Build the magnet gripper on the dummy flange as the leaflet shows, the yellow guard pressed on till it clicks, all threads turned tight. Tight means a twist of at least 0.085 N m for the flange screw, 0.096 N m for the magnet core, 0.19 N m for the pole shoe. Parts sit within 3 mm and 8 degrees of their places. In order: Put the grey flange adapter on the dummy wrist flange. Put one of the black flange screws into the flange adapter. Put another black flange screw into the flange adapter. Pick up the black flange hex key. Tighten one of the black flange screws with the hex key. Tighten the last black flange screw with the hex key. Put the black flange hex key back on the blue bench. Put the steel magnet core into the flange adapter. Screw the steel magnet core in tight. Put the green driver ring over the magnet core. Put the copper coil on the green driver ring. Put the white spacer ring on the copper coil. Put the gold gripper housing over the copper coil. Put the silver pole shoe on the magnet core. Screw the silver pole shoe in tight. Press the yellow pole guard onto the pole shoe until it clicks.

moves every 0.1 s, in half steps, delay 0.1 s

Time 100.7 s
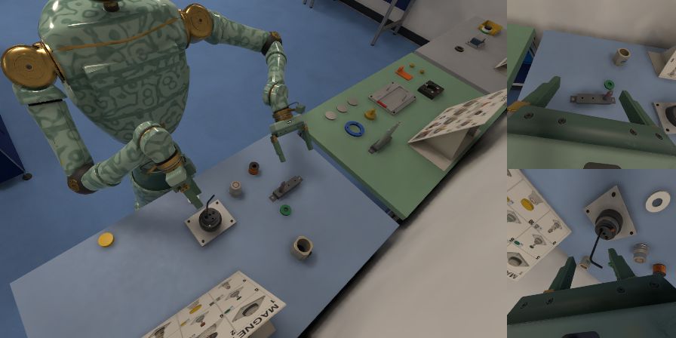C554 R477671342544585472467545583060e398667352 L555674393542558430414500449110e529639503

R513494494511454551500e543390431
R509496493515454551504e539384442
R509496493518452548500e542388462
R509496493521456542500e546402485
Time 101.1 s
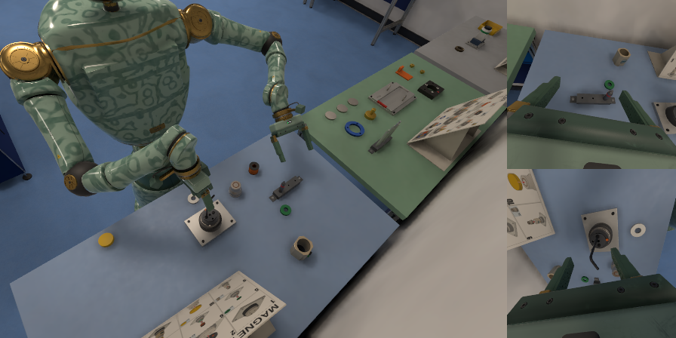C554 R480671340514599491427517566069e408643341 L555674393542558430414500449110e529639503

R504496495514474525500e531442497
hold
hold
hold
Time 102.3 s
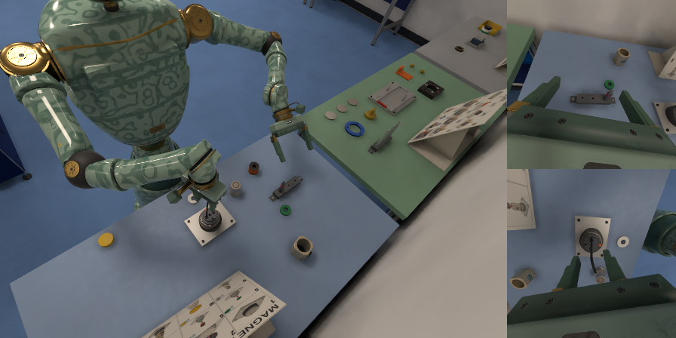C554 R481675340500600500415500553042e412640342 L555674393542558430414500449110e529639503

R502548507500496500500
R500536504
R499520502
R500506500500500500497
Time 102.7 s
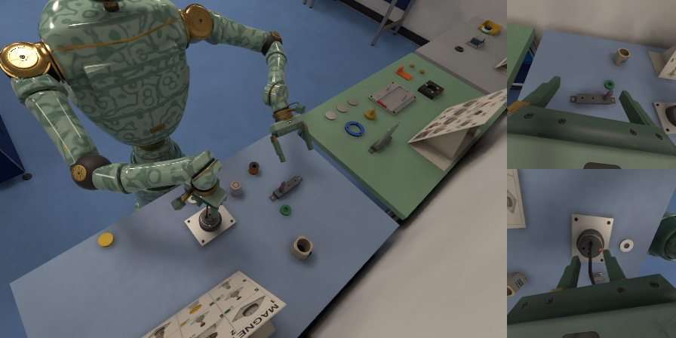C554 R481684341500600501414499551042e411645344 L555674393542558430414500449110e529639503

hold
R500498500500500500460
hold
hold
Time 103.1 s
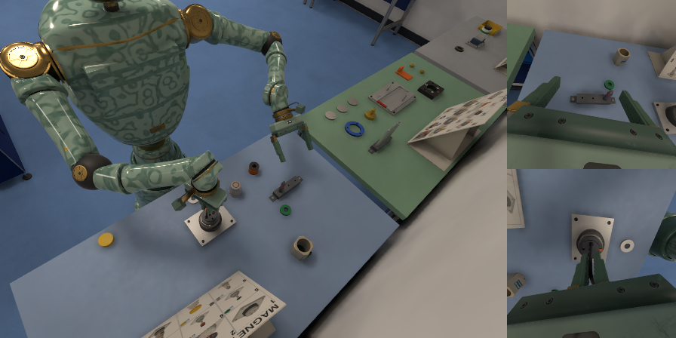C554 R482684341500600501414499551004e412645344 L555674393542558430414500449110e529639503

hold
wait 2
R501500498500546500500
R503500497500584500500
R501502496500562500500
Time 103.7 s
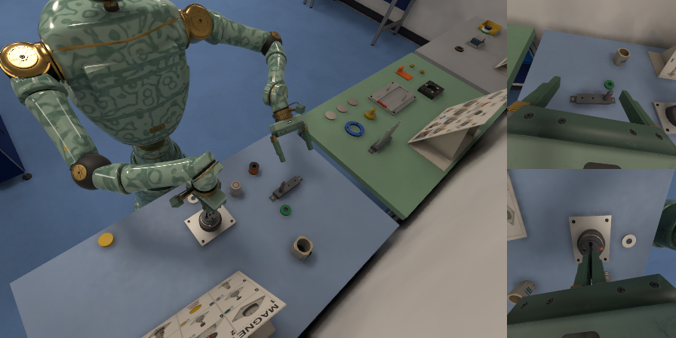C554 R482684340500600501435499576004e412643343 L555674393542558430414500449110e529639503

hold
hold
hold
R500502500500500500526
hold
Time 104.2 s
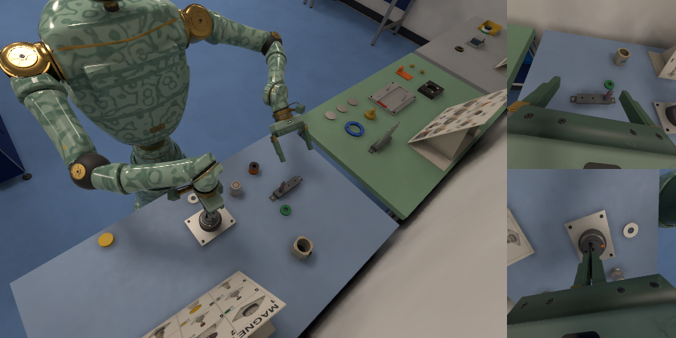C554 R482684340500600501442499582004e412643343 L555674393542558430414500449110e529639503

hold
R499498502
R497498501498476499530
R497498501498434499500e501514509
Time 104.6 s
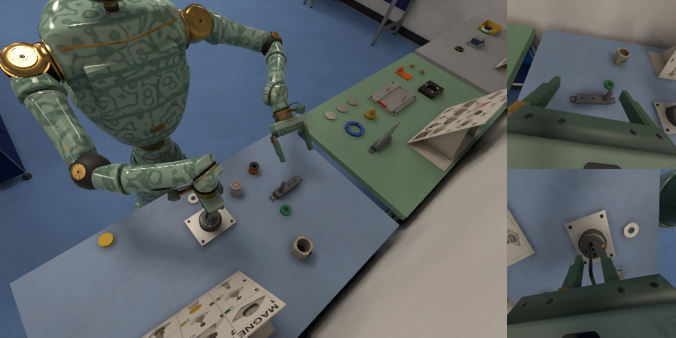C554 R482684340500600501441499580045e412643343 L555674393542558430414500449110e529639503

R499498502500406500524
R499500502500398500500
R498500499500396500500
R500500500500396500500
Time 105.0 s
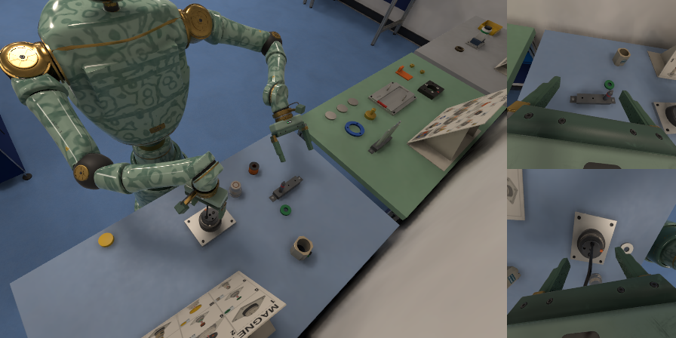C554 R482684340500600501403500523084e412646345 L555674393542558430414500449110e529639503

R500500500500398500500e505514515
R500498500498398499500
R499498502498398499500
R499500502500398500500e499504502
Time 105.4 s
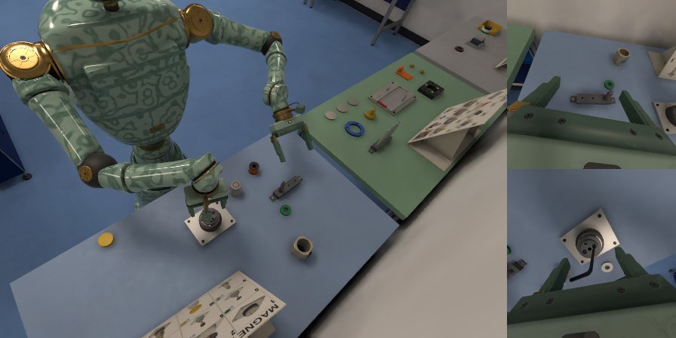C554 R482684340500600501415500448084e413648348 L555674393542558430414500449110e529639503

R498500499500398500500
R498498499500398500500
R499498502501398498500e499500502
R500500500501398498500e496496494
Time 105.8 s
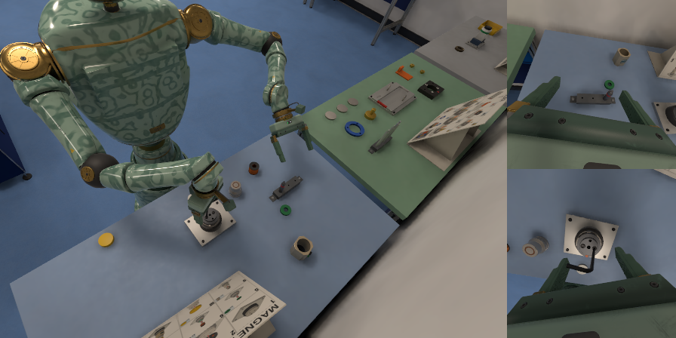C554 R482684340500600501477501403084e413649348 L555674393542558430414500449110e529639503

R498500499498398499460
R500500500498398499460
R500498500500420500465
R499498502500462500500
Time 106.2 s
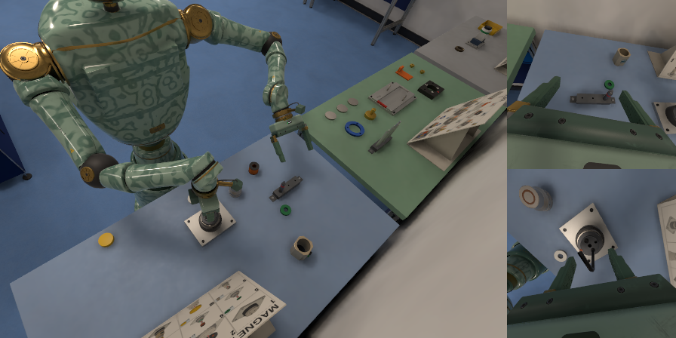C554 R482684340500600501550500414044e414649349 L555674393542558430414500449110e529639503

hold
hold
R498500499
hold
hold
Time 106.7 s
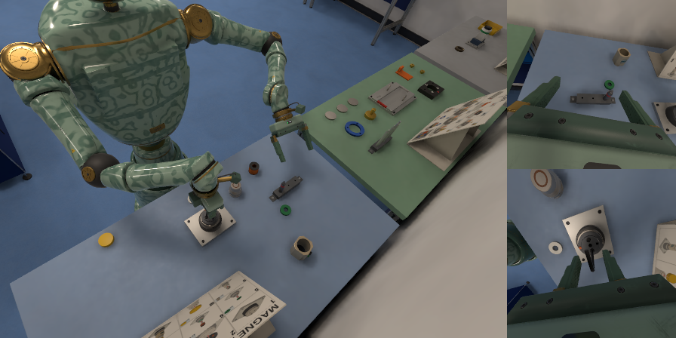C554 R482684340500600501558500418040e413650349 L555674393542558430414500449110e529639503

hold
R499500502500500500460
hold
hold
hold
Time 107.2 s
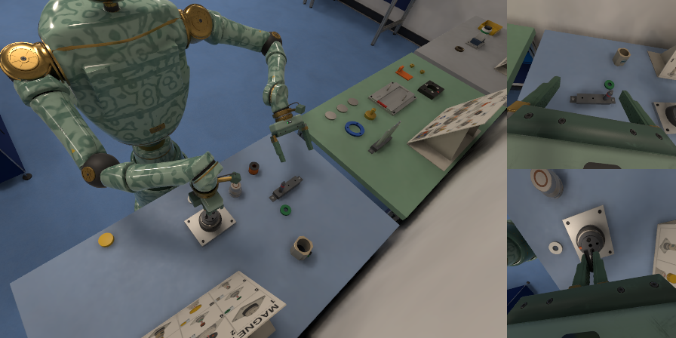C554 R482684340500600501558500418005e413650349 L555674393542558430414500449110e529639503

R501498498500524500500
R501498496500564500500
R500498494500592500500
R500498494500602500500
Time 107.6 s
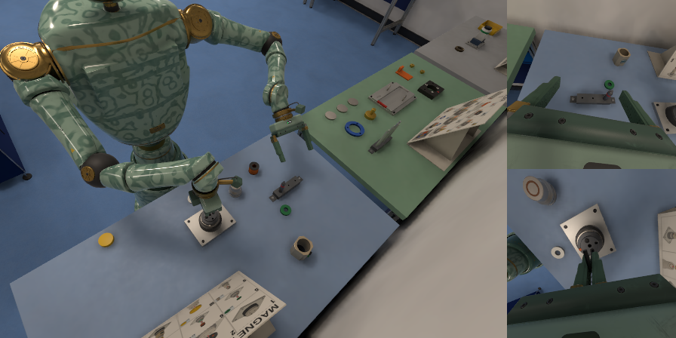C554 R482684340500600501529501404004e413648347 L555674393542558430414500449110e529639503

R498498495500604500500e498492495
R498498495500602500500
R497498497500602500500
R495498496500604500500
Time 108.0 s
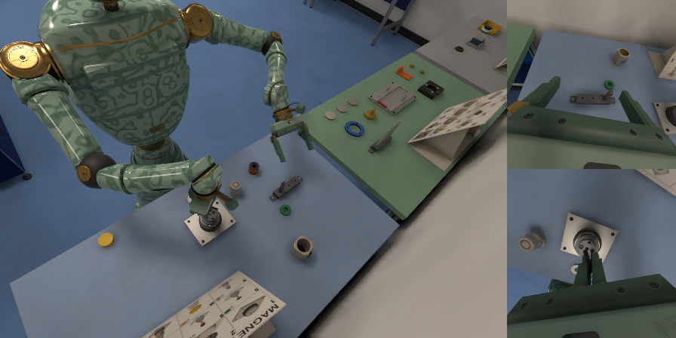C554 R482684338500600501453501412004e412646346 L555674393542558430414500449110e528639503

R494498498502602501500
R494498498502602501500
R494498500502602501500
R493498502502602501500
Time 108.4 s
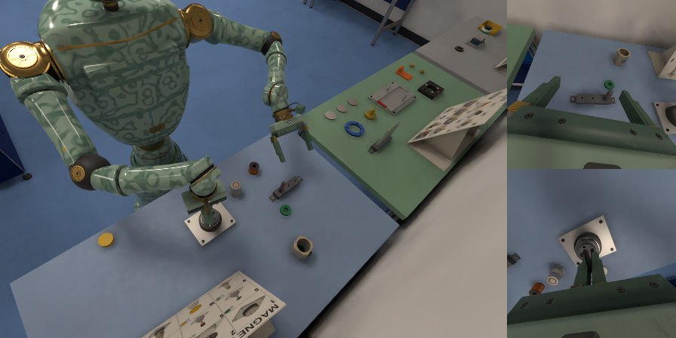C554 R481684337500600501404501471004e410643343 L555674393542558430414500449110e528639503

R493498502502602501500e495494492
R494498504502604501500
R494498504500604500500
R495500507502602501500
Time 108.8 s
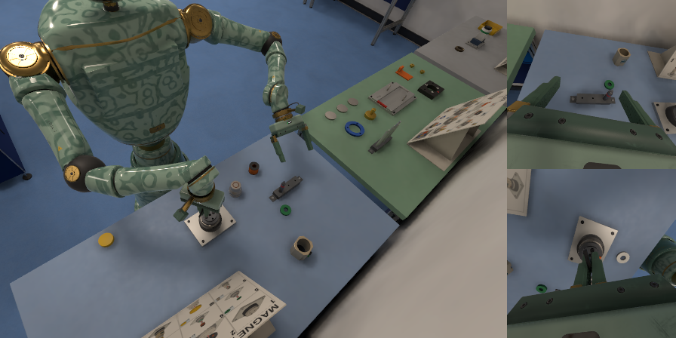C554 R480684338500600500412500548004e408641340 L554674393542558430414500449110e529639503

R496500505502578501500
R499498504502538501500
hold
hold
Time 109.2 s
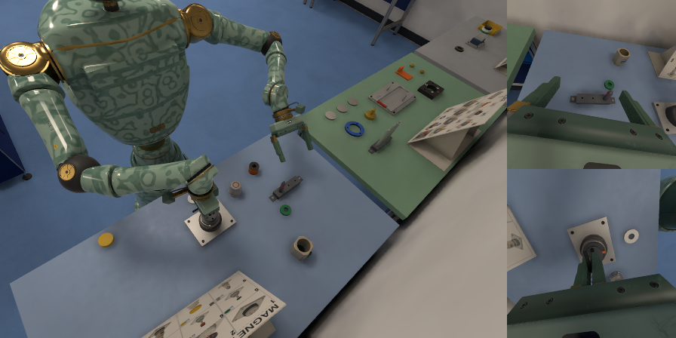C554 R479684338499600501442499582004e408640339 L555674393542558430414500449110e529639503

R499498502501500498526
hold
hold
hold
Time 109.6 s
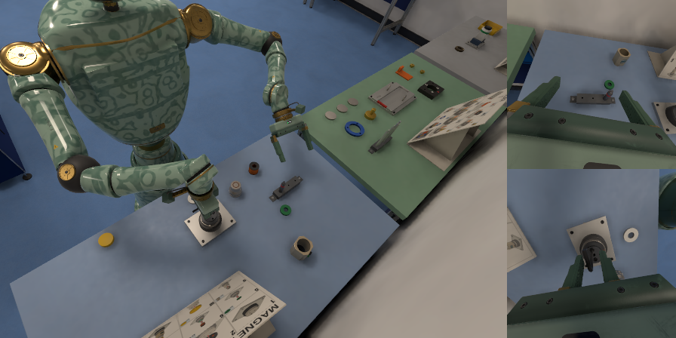C554 R479684338500600501442499582030e408640339 L555674393542558430414500449110e528639503

R500500500500492500530
R500500500500456500500
R500500500500418500524
R498500499498400499500
